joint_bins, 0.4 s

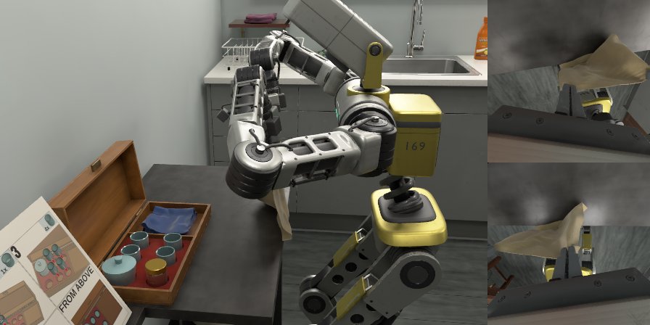R joints 114 34 -90 123 -56 83 -102, 274 -55 1001, -17 14 -97, 17 -97 -17, 3. L joints 92 44 -67 127 118 -101 69, 275 116 1001, -18 -14 -97, -34 -92 19, 1. Torso joints 336. Base. Camera 178 1212 1452, 13 -91 -38, -99 -13 -3

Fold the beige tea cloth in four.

122 125 115 112 115 126 116 12 121 126 119 114 106 129 116 0 127 128 128 128
